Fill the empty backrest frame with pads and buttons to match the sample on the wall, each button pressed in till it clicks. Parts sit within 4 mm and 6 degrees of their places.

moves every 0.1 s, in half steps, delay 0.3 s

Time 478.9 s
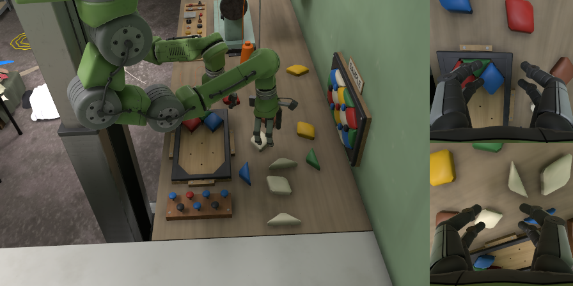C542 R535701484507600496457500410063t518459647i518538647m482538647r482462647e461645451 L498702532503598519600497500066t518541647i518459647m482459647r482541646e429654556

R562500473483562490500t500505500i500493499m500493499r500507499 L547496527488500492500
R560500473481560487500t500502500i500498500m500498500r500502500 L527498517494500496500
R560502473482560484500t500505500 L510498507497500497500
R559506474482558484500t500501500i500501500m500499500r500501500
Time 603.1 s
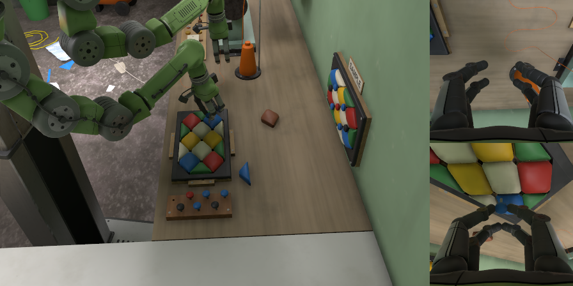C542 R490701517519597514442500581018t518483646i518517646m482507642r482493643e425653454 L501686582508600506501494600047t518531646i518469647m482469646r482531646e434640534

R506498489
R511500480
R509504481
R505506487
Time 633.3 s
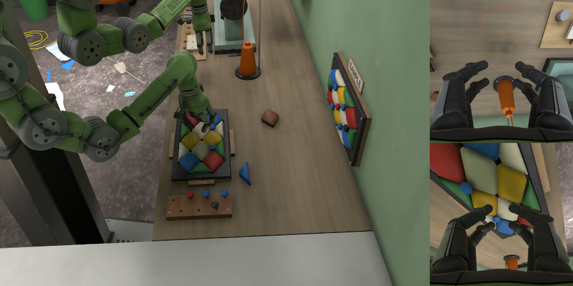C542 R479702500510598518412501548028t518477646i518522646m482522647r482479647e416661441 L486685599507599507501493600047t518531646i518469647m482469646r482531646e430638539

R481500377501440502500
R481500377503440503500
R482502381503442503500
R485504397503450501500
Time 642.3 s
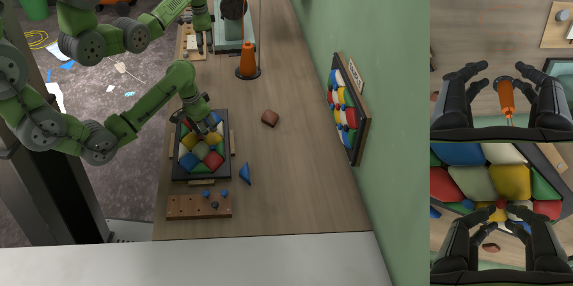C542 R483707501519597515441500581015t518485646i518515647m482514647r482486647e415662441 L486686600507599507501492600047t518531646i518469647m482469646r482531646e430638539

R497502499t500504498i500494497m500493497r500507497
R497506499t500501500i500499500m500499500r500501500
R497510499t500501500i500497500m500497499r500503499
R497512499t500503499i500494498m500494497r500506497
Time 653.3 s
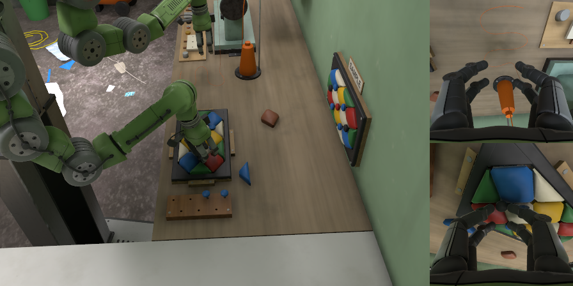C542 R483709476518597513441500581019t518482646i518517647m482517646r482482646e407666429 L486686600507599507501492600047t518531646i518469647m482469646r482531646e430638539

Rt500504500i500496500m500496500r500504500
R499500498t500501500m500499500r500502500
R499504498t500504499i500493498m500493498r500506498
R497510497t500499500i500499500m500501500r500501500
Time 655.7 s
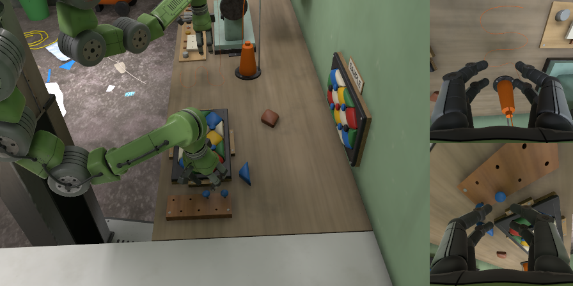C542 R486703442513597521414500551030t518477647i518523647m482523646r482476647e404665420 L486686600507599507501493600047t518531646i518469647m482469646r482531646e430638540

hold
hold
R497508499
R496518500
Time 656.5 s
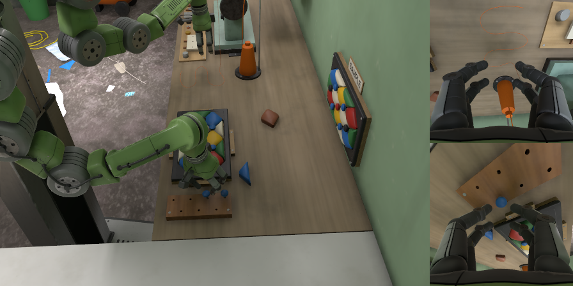C542 R486707441512597521414500550031t518477647i518523647m482523646r482476647e404665420 L486686600507599507501492600047t518531646i518469647m482469646r482531646e430638539

R497508497t500506500i500495500m500495500r500506500
Ri500495500m500495500r500505500
Rt500502499i500497499m500499500r500502499
Rt500505497i500493497m500495498r500506497
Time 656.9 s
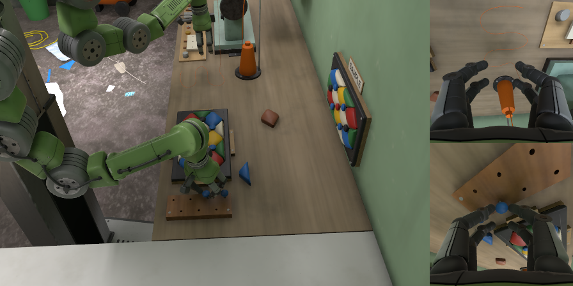C542 R486711441512597521414500550021t518483647i518519647m482519646r482481647e403666420 L486686600507599507501492600047t518531646i518469647m482469646r482531646e430638539

Rt500509496i500488495m500491496r500510495
Rt500511496i500487495m500489496r500511496
hold
R497488499
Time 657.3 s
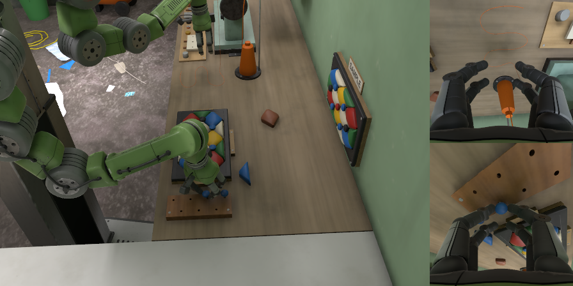C542 R486711441512597521414500550019t518483647i518518646m482515646r482487645e403666420 L486686600507599507501492600047t518531646i518469647m482469646r482531646e430638539

R498474501r500502499
R497452503m500498499
R496436515499502498500
R488438553500508500500
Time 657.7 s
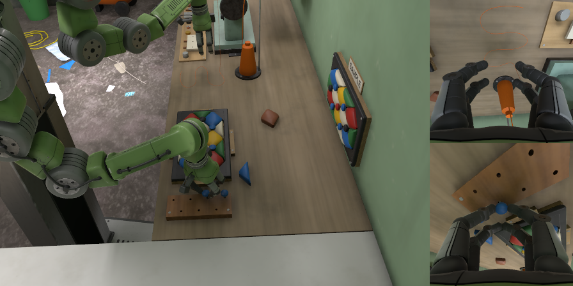C542 R486710441512597521414500551017t518484647i518518646m482508643r482494643e403666420 L486686600507599507501492600047t518531646i518469647m482469646r482531646e430638539

R481450591501514502500
R478472613501518502500
R476490620500518500500
R475498622500518500500
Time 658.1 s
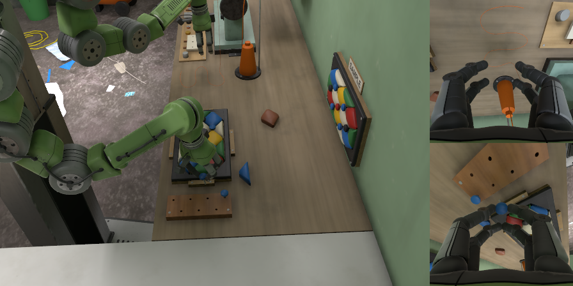C542 R484698450513597520416500554017t518484647i518518646m482508643r482494643e405664421 L486686599507599508501492600047t518531646i518469647m482469646r482531646e430638539

R473498623502520499500
R475498622502520499500
R474500621503518501500
R475502622504518500500
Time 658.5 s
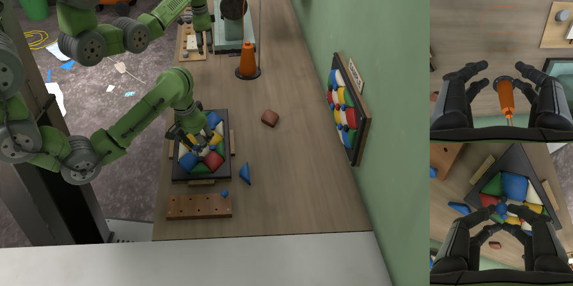C542 R479695476516597517425501566017t518484647i518518646m482508643r482494643e407663428 L486686600507599508501492600047t518531646i518469647m482469646r482531646e430638539

R476504618504518498500
R478510599502516499500
R484518573502512499500
R489524540
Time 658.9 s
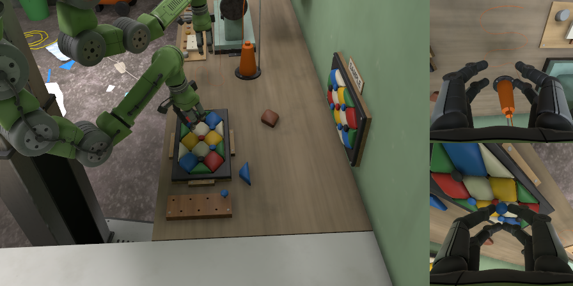C542 R474696503518597515435501576017t518484647i518518646m482508643r482494643e412661440 L486686600507599508501492600047t518531646i518469647m482469646r482531646e430638539

R496522515504502498500
R498516501
R499506498
hold
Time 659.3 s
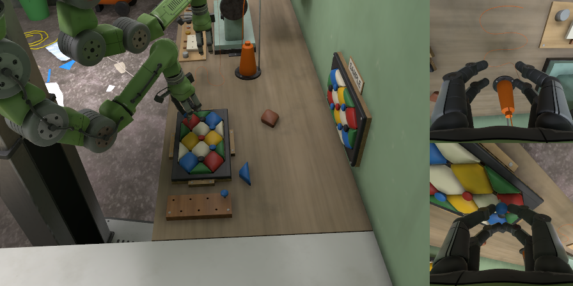C542 R471700517520597513441501581017t518484647i518518646m482508643r482494643e413659449 L486686600507599507501492600047t518531646i518469647m482469646r482531646e430638539

hold
hold
R505502487505500507500
R512504477509500511500
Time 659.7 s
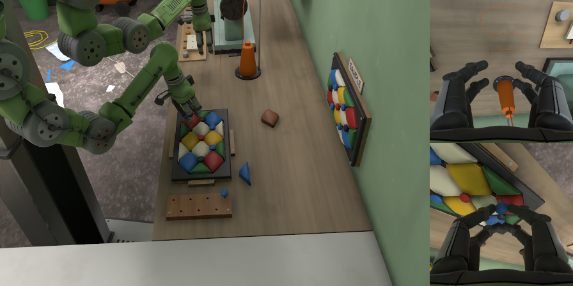C542 R472702517520597514441500581017t518484647i518518646m482508643r482494643e413659449 L486686600507599507501492600047t518531646i518469647m482469646r482531646e430638539

R511506480508500508500
R505508487
R499512494
R497516499500500500500
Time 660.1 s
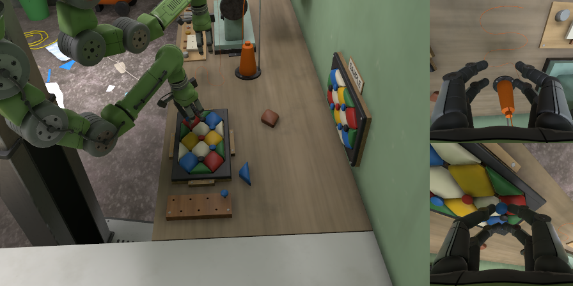C542 R473702515515597518441494581017t518484647i518518646m482508643r482494643e414660447 L486686600507599507501493600047t518531646i518469647m482469646r482531646e430638539

R497520499
R499520498
R498518496
R499512498
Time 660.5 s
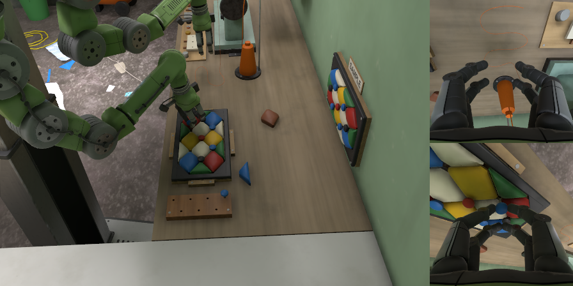C542 R474706514515597519441493581017t518484647i518518646m482508643r482494643e414660446 L486686600507599507501492600047t518531646i518469647m482469646r482531646e430638539

R497510499
R497508499
hold
hold
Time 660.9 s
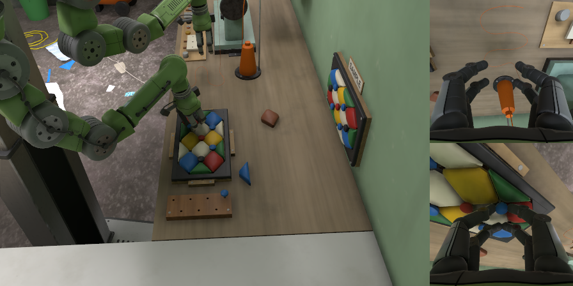C542 R474710514515597519441493581017t518484647i518518646m482508643r482494643e414661445 L486686600507599507501492600047t518531646i518469647m482469646r482531646e430638539

Rt500507497i500490497
R497498499t500502499i500496499m500499500r500501500
Rt500499500i500501500m500501500r500499500
R499496498500500500500t500499500i500501500m500502500r500498500
Rt500498500i500502500m500502500r500498500
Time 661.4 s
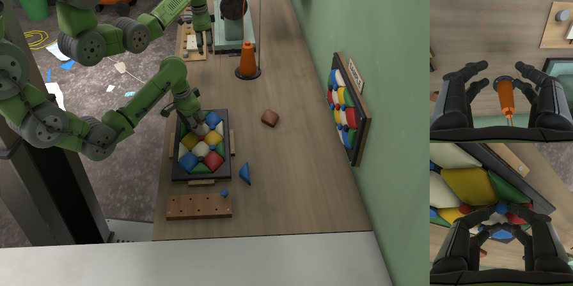C542 R474710514515597519441493581017t518485646i518518646m482508643r482494643e414661445 L486686600507599507501492600047t518531646i518469647m482469646r482531646e430638539

Rt500498500i500502500m500503500r500497500
Rt500497500i500503499m500503500r500497500
Ri500501500m500505501r500494501
Ri500499500m500505502r500494502
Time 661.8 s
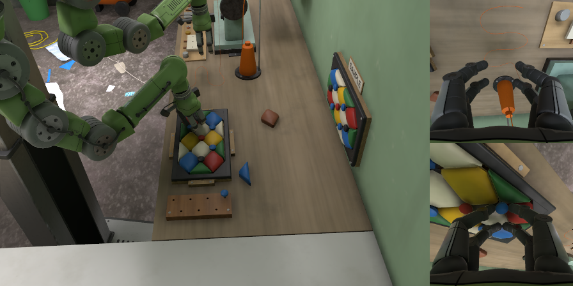C542 R474710514514597519441493581022t518483647i518520647m482509643r482493643e414661445 L486686600507599507501492600047t518531646i518469647m482469646r482531646e430638539

R497498499t500503500m500504503r500496503
R497492499t500505500i500495500m500500502r500499503
R497486499t500505500
R499486498t500505500i500495500m500497501r500503501
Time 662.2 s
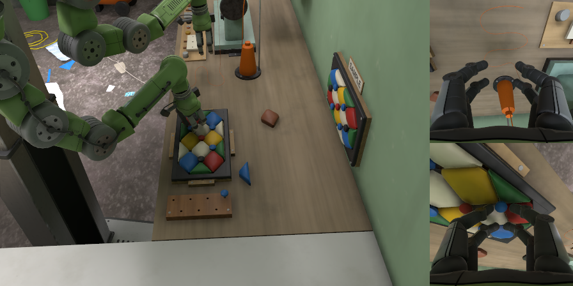C542 R474710514514597519441493581026t518480647i518522646m482514644r482487644e414661445 L486686600507599507501492600047t518531646i518469647m482469646r482531646e430638539

R502488499t500505500i500495500m500496500r500505500
R502490499t500505500i500495500m500496500r500504500
Ri500495500
R497498499t500501500i500498500m500500501
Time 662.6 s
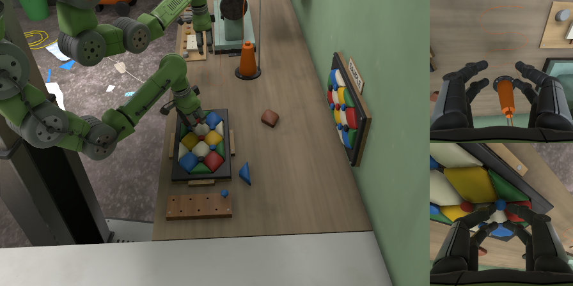C542 R474708514514597519441493581016t518485647i518517646m482514646r482486647e414661445 L486686600507599507501492600047t518531646i518469647m482469646r482531646e430638539

R497502499t500504498i500495498m500495498r500506498
R497508499t500501500i500498500m500499500r500501500
R497510499r500499500
R497510499t500498501
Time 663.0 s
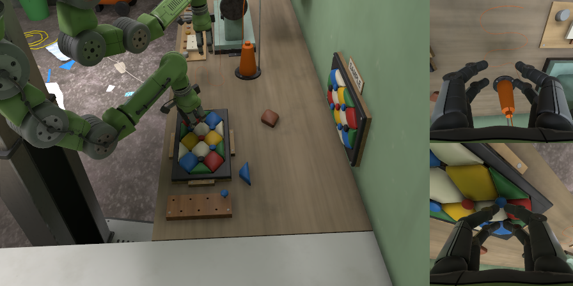C542 R474707514514597519441493581006t518490647i518512647m482511646r482490647e414661446 L486686600507599507501492600047t518531646i518469647m482469646r482531646e430638539

R497514499
R497514497t500498501
Ri500499500
hold
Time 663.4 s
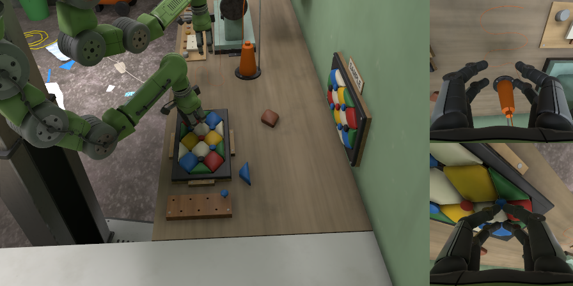C542 R474708514515597519441493581002t518492646i518510646m482509646r482491646e414661446 L486686599507599507501492600047t518531646i518469647m482469646r482531646e430638539

Rt500497502
R499510498
R499496498
R499480492500496500500t500493502i500502500m500504500r500497500
R509466466499480498500t500488501i500509500m500509500r500491500
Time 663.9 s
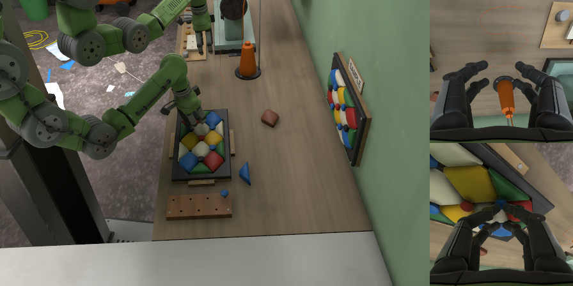C542 R474709514514597518441493581003t518492646i518510646m482509646r482490646e414661446 L486686599507599507501492600047t518531646i518469647m482469646r482531646e430638539

R518464433497464499500t500487499i500513500m500513500r500487500
R525478404496448500500t500492499i500511500m500511500
R531490386495434498500
R534498378496430500500
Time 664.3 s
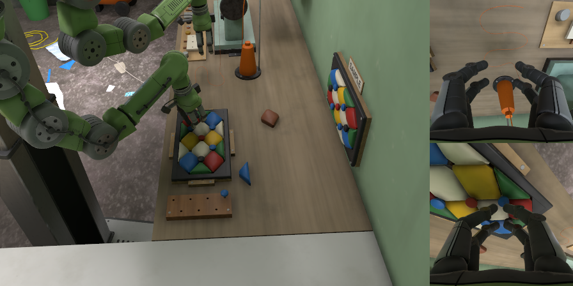C542 R475705511513597519436494577012t519485648i518512646m482513646r482487646e415661444 L486686600507599507501493600047t518531646i518469647m482469646r482531646e430638539

R535500377496430500500
R535500377497430499500
R535502377499428498500
R535500377503428497500
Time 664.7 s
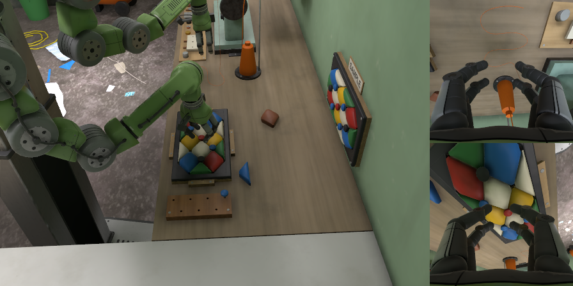C542 R482702488505598520409496541030t518477647i518523647m482523646r482477646e416661435 L486685599507599507501492600047t518531646i518469647m482469646r482531646e430638539

R532500379504432498500
R526502397504442498500
R522504420504454498500e528486479
R515506445501470497500e520492487
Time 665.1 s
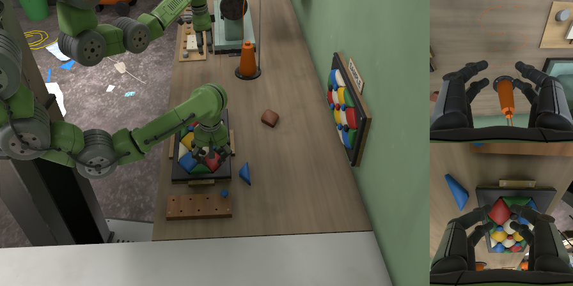C542 R490702461495598522401498488031t518477647i518523647m482523646r482477646e420659427 L486686600507599507501493600047t518531646i518469647m482469646r482531646e430638539

R508506468499482498500e512496493
R502504484500490500500e505498498
R499502492500496500500e504498498
R498500496e500500500
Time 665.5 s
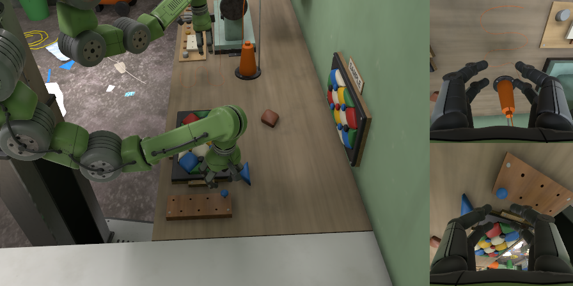C542 R495703443489597522411500455031t518477647i518523647m482523646r482477646e426655422 L486686599507599507501492600047t518531646i518469647m482469646r482531646e430638539

R499500498e501500502
Re501500502
hold
hold
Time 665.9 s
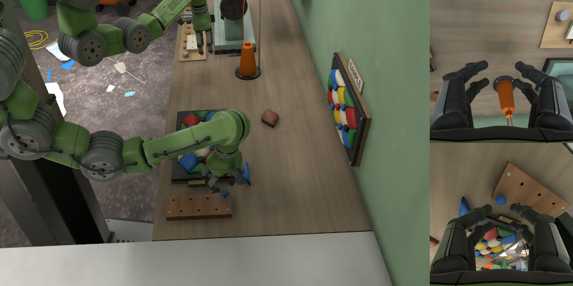C542 R495704441488597521413500451031t518477647i518523647m482523646r482477646e427655421 L486686600507599507501492600047t518531646i518469647m482469646r482531646e430638539

R497508499
R496518500
R496524500
R497526499t500503500i500497500m500498500r500502500
R499522498t500505500i500495500m500496500r500505500
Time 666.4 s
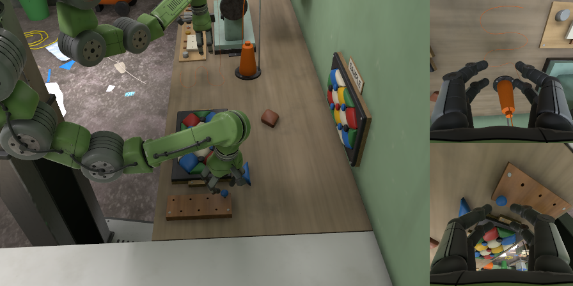C542 R495706441488597521413500451031t518477647i518523647m482523646r482477646e427655421 L486686600507599507501492600047t518531646i518469647m482469646r482531646e430638539

R497514499t500505500m500496500
R497506499t500505500i500495500m500496500r500505500
Rt500505500i500495500m500496500r500505500
Rt500501500i500499500m500496500
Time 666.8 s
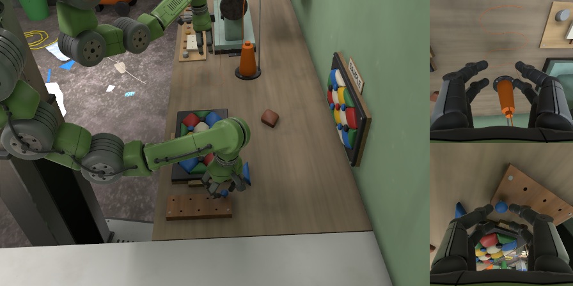C542 R495711441487597521413499451024t518480647i518520647m482521646r482479646e426657421 L486686600507599507501492600047t518531646i518469647m482469646r482531646e430638539

Rt500501499i500499499m500498500r500501500
Rt500505498i500493497m500496498r500504498
Rt500509497i500488496m500492497r500508497
Rt500511497i500485495m500489496r500511496
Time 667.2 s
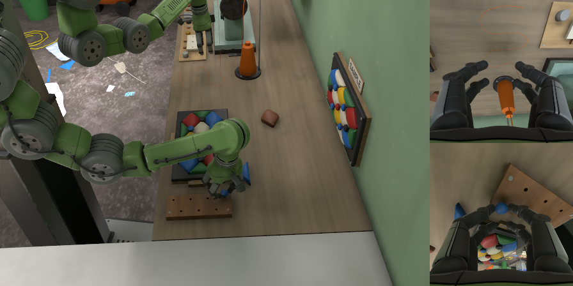C542 R495711441488597521413500451020t518483647i518518647m482517646r482484646e426657421 L486686600507599507501492600047t518531646i518469647m482469646r482531646e430638539

R497490499
R497476499t500510496i500485495
R496456502
R493440510500498500500
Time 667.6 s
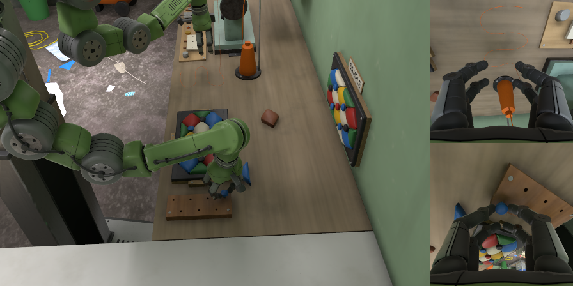C542 R495711441488597521413500451017t518484647i518517646m482508643r482493643e426657421 L486686600507599507501492600047t518531646i518469647m482469646r482531646e430638539

R478440538500490500500
R462448572500482500500
R453468593500478500500
R449486601500476500500
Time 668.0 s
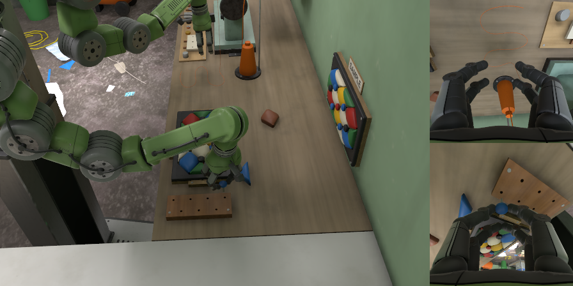C542 R494701443488597521414500450017t518484647i518517646m482507643r482494643e426655422 L486686600507599507501492600047t518531646i518469647m482469646r482531646e430638539

R447496602501476502500
R449498601501476502500
R449502601501476502500
R449506597503478501500
